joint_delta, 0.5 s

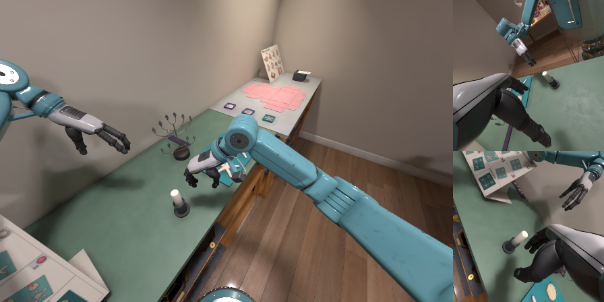R joints 62 9 -55 101 62 -83 -10, 423 68 169, 0 -1 -100, 13 99 -1, 47, tips 15 16 124, 21 78 126, 4 78 125. L joints 64 54 -25 81 99 -107 -61, 481 363 259, -1 1 -100, -9 100 1, 96, tips 15 12 123, 21 -106 124, 4 -107 125. Torso joints 291. Base. Head 0 44. Camera 155 -1 570, 72 0 -69, 0 -100 0

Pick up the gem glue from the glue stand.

R572365398344480591546499t501500500i500499500m500500500 L500498499496499500497500t501500500i500499500m500500500 B500500500 E499500
